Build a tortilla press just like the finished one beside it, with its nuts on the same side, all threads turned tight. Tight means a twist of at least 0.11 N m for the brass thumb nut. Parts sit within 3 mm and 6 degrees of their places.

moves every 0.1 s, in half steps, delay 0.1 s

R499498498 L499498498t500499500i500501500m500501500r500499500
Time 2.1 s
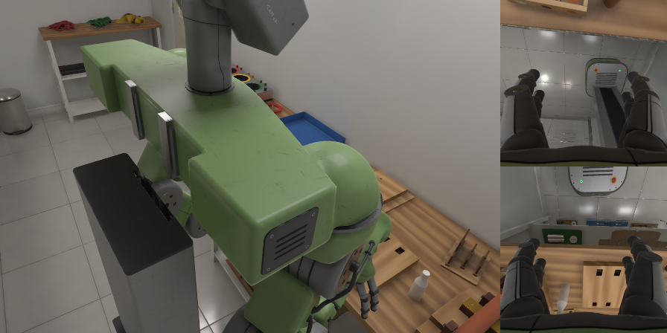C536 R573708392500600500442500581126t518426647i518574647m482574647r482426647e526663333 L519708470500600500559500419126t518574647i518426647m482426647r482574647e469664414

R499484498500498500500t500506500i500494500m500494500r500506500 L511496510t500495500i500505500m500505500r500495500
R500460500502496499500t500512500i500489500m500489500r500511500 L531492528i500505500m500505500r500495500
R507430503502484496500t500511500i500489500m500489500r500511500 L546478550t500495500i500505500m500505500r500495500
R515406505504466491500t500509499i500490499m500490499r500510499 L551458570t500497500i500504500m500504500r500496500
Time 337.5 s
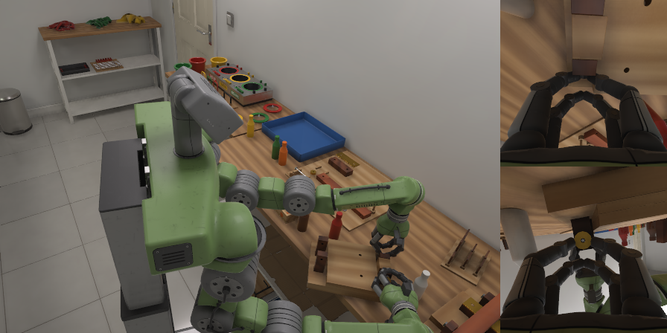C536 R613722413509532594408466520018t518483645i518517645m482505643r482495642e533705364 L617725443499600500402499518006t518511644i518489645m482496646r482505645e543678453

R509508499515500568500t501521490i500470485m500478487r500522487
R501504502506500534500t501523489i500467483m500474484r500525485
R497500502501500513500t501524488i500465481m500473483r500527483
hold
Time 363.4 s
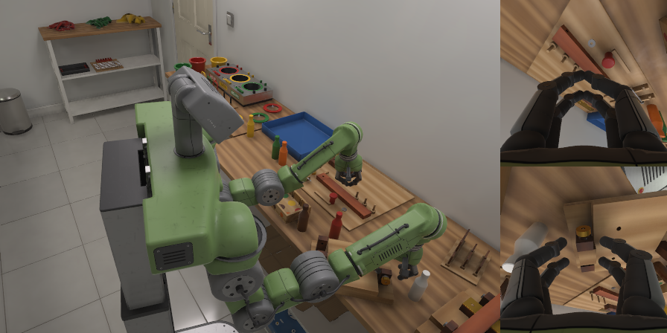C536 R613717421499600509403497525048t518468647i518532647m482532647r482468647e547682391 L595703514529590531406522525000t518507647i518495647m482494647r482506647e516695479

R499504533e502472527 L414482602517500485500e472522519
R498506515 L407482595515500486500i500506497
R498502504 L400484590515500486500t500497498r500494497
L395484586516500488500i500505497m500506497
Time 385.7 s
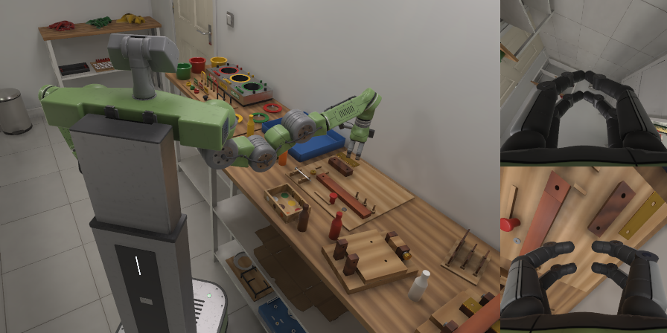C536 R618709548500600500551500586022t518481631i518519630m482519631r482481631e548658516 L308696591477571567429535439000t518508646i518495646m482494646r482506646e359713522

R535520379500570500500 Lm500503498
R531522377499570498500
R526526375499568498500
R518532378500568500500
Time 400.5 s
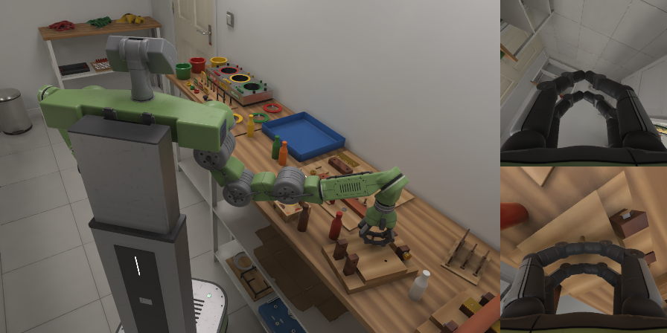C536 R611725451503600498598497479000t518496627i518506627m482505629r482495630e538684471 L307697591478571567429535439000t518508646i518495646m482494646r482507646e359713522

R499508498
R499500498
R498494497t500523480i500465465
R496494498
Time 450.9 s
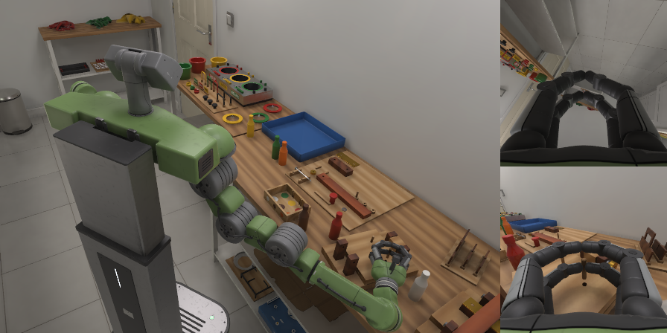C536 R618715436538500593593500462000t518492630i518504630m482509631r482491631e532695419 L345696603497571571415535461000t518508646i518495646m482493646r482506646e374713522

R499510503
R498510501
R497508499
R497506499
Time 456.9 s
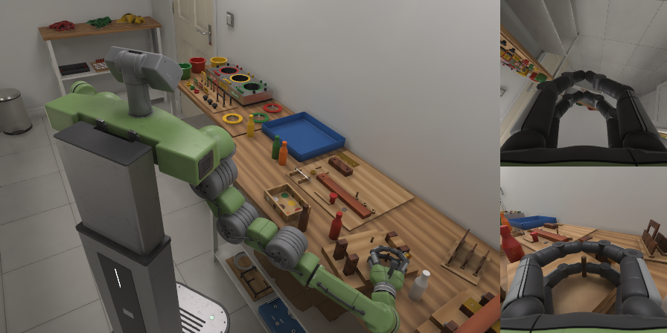C536 R618720436538501593593500462000t518492630i518504630m482509631r482491631e533699419 L345696603497571571415535461000t518508646i518495646m482493646r482506646e374713522

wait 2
R500498500
hold
R499498503
hold
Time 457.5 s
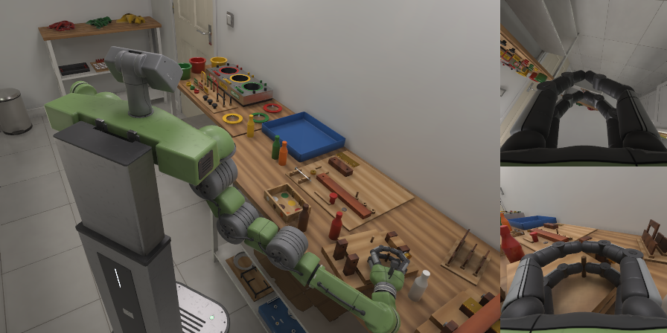C536 R619720436538501593593501462000t518492630i518504630m482509631r482491631e533699419 L345696603497571571415535461000t518508646i518495646m482493646r482506646e374713522

hold
Ri500499499
Rt500499499i500502499m500498498r500502498
Rt500494500i500508500m500503499r500497499
Rt500492501i500511501m500507500r500493500
Ri500510501m500508500r500493500
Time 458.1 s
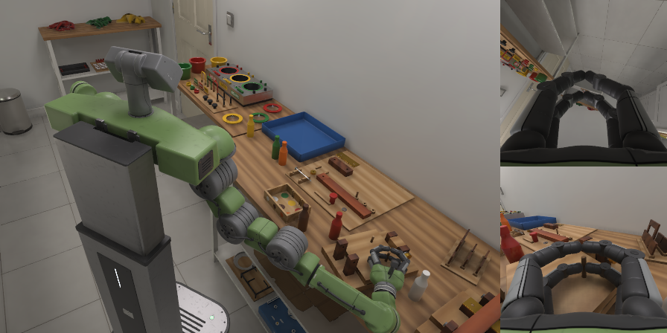C536 R619720436538501593593501462005t518488630i518509630m482510630r482490630e533699419 L345696603497571571415535461000t518508646i518495646m482493646r482506646e374713522

Rm500505500
Rt500499500m500502500
hold
hold
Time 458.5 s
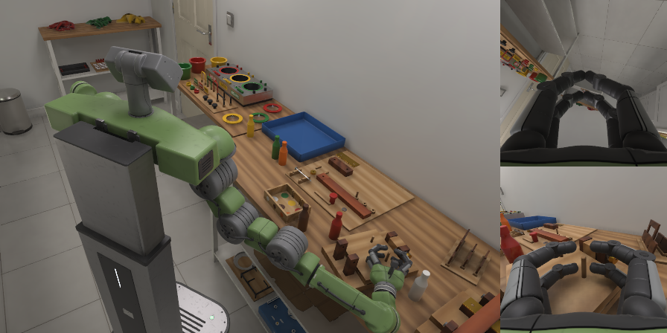C536 R619720436538501593593500462017t518483631i518517631m482516631r482484630e533699419 L345696603497571571415535461000t518508646i518495646m482493646r482506646e374713522

hold
R491490482
R484484465496500500500
R488484472477500497500
R496488489459498497500
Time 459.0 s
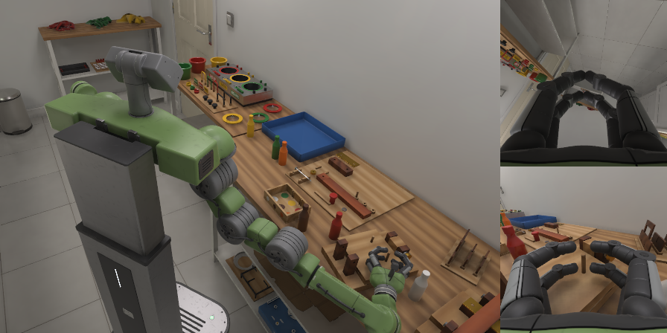C536 R617718431538507592593497462017t518483631i518517631m482516631r482483630e532697417 L345696603497571571415535461000t518508646i518495646m482493646r482506646e374713522

R499490498447496497500
R501492502445494498500
R503492501445492498500
R503492501446490499500
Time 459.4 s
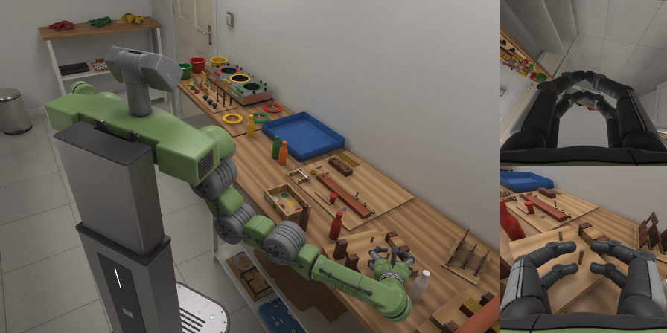C536 R617718431535541584594482470017t518483631i518517631m482516631r482483630e531693420 L345696603497571571415535461000t518508646i518495646m482493646r482506646e374713522

R503494501446488499500
R504494502447486501500
R502492503446484504500
R502494503446482504500
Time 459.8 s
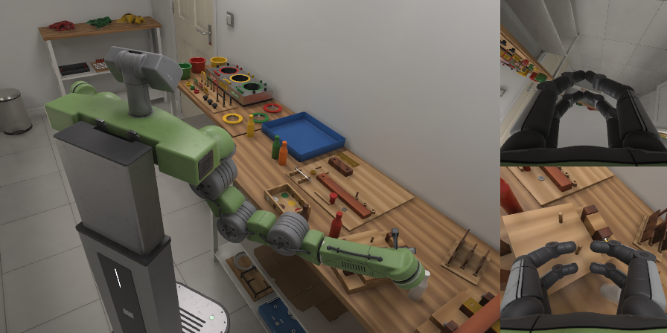C536 R618718431526571565596475489018t518483631i518517631m482516631r482483630e534687425 L345696603497571571415535461000t518508646i518495646m482493646r482506646e374713522

R503494505448480506500
R503496505450480506500
R503496505451480508500
R502496503450478509500
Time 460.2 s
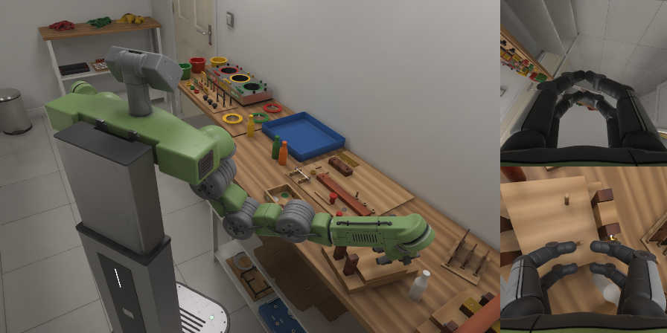C536 R619718431513593533597481515018t518483631i518517631m482516631r482483630e540682432 L345696603497571571415535461000t518508646i518495646m482493646r482506646e374713522

R502496503451478511500
R503498505454478513500
R502500503463482513500
R501500502471486510500
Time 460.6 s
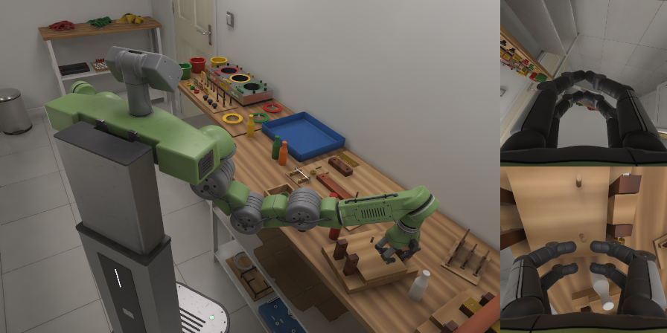C536 R620719431501600505594497533018t518483631i518517631m482516631r482483630e546679441 L345696604497571570415535461000t518508646i518495646m482493646r482506646e374713522

hold
R498498501496498500500
hold
R497498499500500500500
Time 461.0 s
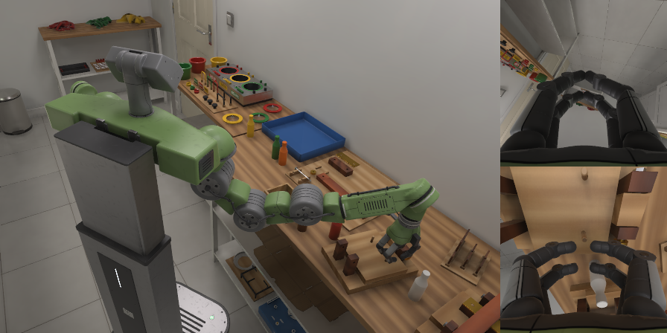C536 R620719431500600500594500535018t518483631i518517631m482516631r482483630e547678443 L345696603497571570415535461000t518508646i518495646m482493646r482506646e374713522

hold
hold
R499502503
R499506505t500504500i500497500m500497500r500503500
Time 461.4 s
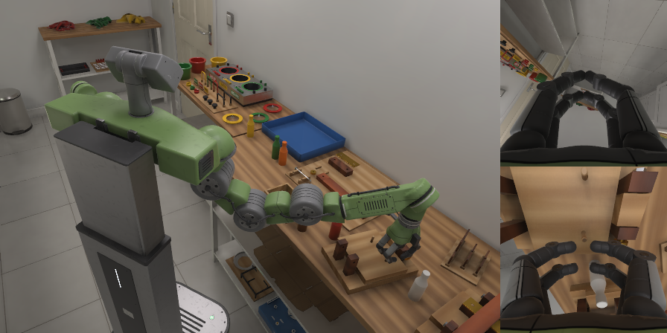C536 R620719431500600500594500535017t518483631i518517631m482516631r482484630e547679443 L345696603497571570415535461000t518508646i518495646m482493646r482506646e374713522

R498506504t500506500i500495500m500495500r500505500
Ri500495500m500495500
Rt500504500i500495500m500495500r500505500
Rt500503500i500495500m500495500r500505500
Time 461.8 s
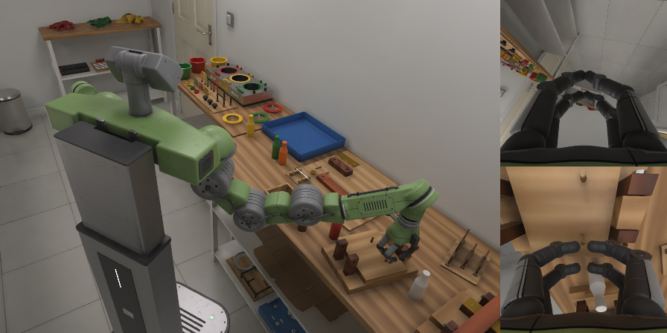C536 R620720432500600500594500535007t518489631i518512631m482511631r482488631e547679443 L345696603497571570415535461000t518508646i518495646m482493646r482506646e374713522

Rt500503500i500495500m500495500r500505500
Rt500504500i500495500m500495500r500505500
Rt500504500i500495500m500496500r500505500
Rt500500499i500499499m500499499r500501499
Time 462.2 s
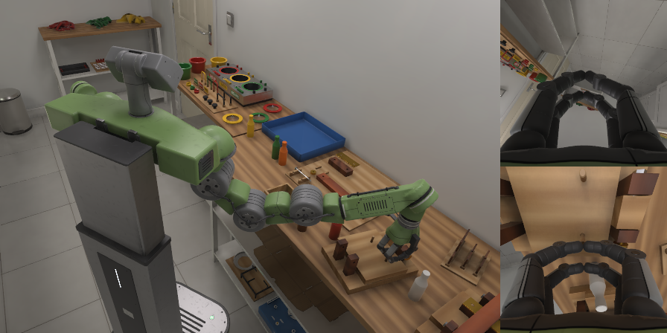C536 R620720431500600500594500535000t518493631i518507632m482507631r482493631e547679443 L345696603497571570415535461000t518508646i518495646m482493646r482506646e374713522

R497506499t500507495i500488493m500488493r500512493
R497516499t500504497i500492495m500492495r500508495
R496520498t500502499i500496498m500496498r500504498
R495520496e494508501
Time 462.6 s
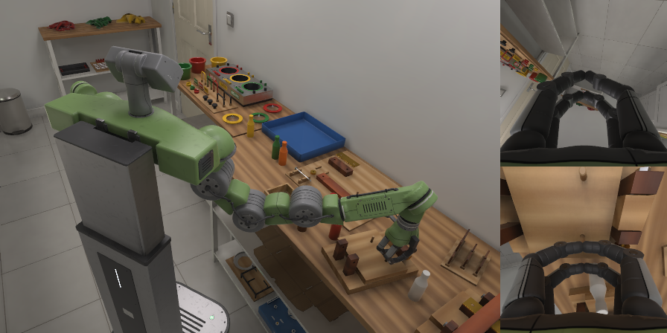C536 R620722431500600500594500535000t518494629i518505630m482506630r482494630e547681443 L345696604497571570415535461000t518508646i518495646m482493646r482506646e374713522

R495528496t500511493i500483489m500482488r500518488
R498532497t500520485i500471475m500470473r500529473
R499538498t500525479i500465465m500465462r500535462
R498538501r500534463
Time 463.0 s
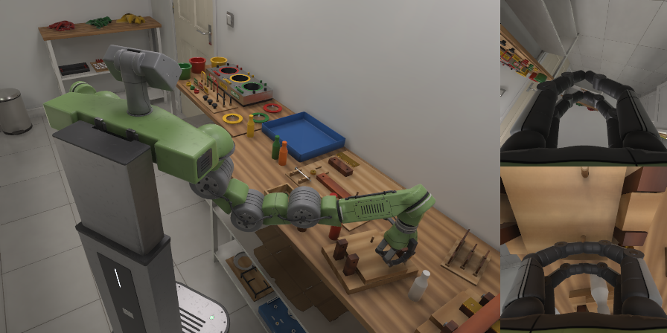C536 R620725431501600501594499535000t518495627i518505628m482505630r482495630e546682443 L344696604498571570415535461000t518508646i518495646m482493646r482506646e374713522

R497534499t500523481i500466467m500466463r500534464
hold
hold
R499522498
R499510498
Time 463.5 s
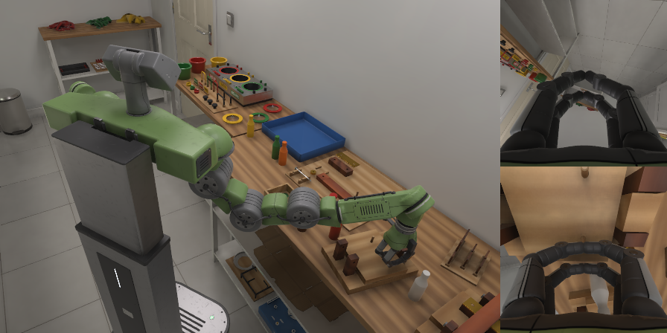C536 R619725431501600501594498535000t519495627i518505628m482505630r482495630e546682443 L344697604498571570415535461000t518508646i518495646m482493646r482506646e374713522

R499500498
R499492498t500523480
R499492498i500466465
hold
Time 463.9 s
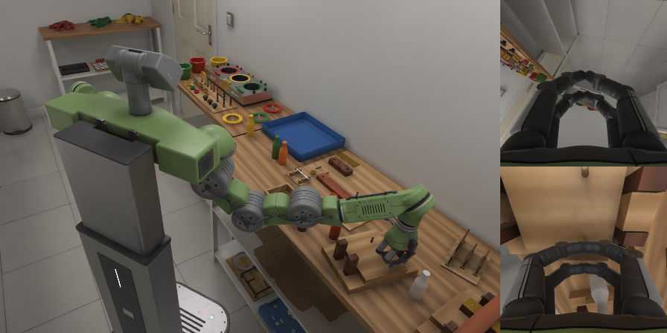C536 R620724431500600500594500535000t519496629i518505629m482505630r482495630e546681443 L345696603497571570415535461000t518508646i518495646m482493646r482506646e374713522

Ri500465464
hold
hold
R497482499t499524478m500465463
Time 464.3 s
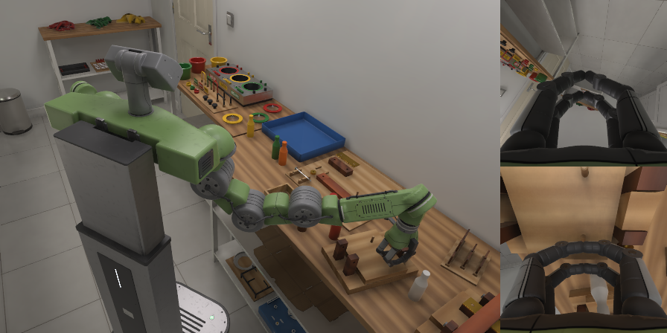C536 R620724431500600500594500535000t519495629i518504629m482505630r482495630e546681443 L345696603497571570415535461000t518508646i518495646m482493646r482506646e374713522

R497466499
R497462499t500523478i500466464m500466463
R496470500t501520481i500470469m500469469r500531469
R497480499t501517484i500474474m500473474r500527474
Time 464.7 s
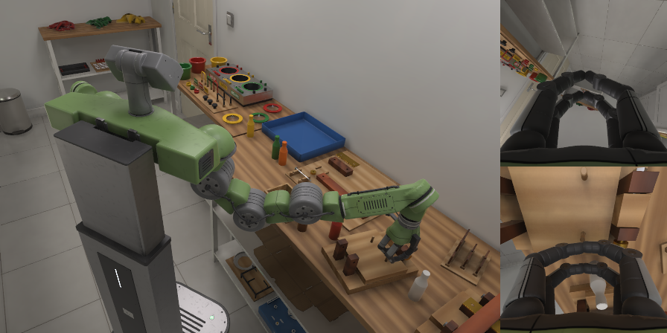C536 R620718431500600500594500535000t517495630i518504630m482505630r482495630e547676443 L345696603497571570415535461000t518508646i518495646m482493646r482506646e374713522

Rt501513488i500478480m500478480r500522480
Rt501509491i500483485m500483485r500517485
Rt501505494i500489491m500488490r500511490
Rt500501497i500496495m500495495r500505495
Rt500497501i500502501m500501500r500499500
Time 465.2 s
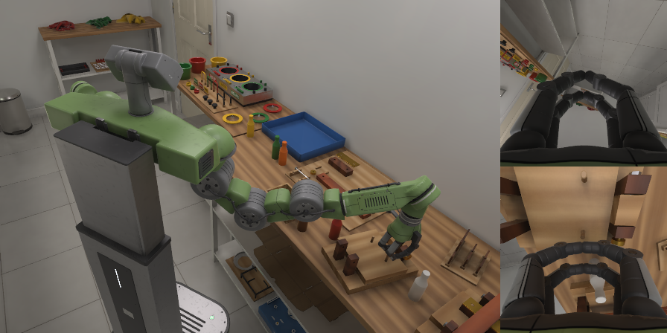C536 R620716431500600500594500535000t518493628i518504628m482505629r482495628e547675443 L345696603497571570415535461000t518508646i518495646m482493646r482506646e374713522

R496498498t500497501i500503501m500502500r500498500
Ri500503501r500498501
Rt500503498i500495496m500494496r500506496
Rt500497502i500504502m500505502r500495502
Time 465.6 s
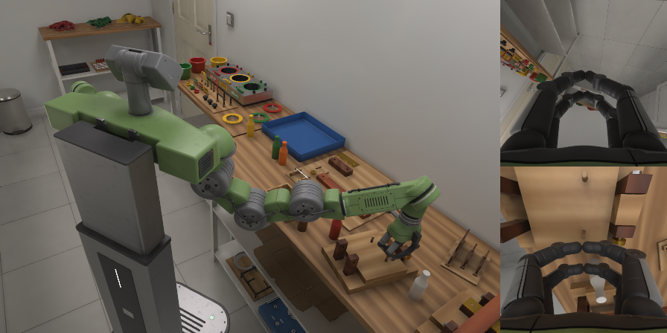C536 R620716431500600500594500535000t518491629i518506628m482506628r482493628e547675443 L345696603497571570415535461000t518508646i518495646m482493646r482506646e374713522

Rt500500502i500502502m500503502r500497502
Ri500502503 Lt500497499
Rt500500503i500502504m500502504r500498504
Rt500487511i500515513m500515513r500485513
Rt500462518i500540519m500540519r500461519
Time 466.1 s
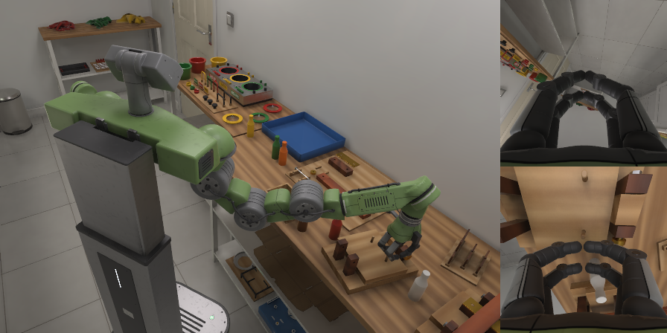C536 R620716431500600500594500535003t518490632i518509633m482511632r482489632e547675443 L345696603497571570415535461000t518508646i518495646m482493646r482506646e374713522

Rt500447514i500558513m500557513r500443513
Rt500454505i500552503m500551503r500449503
Rt500473498r500470496
Rt500486497m500512497r500489497 Lt500498499
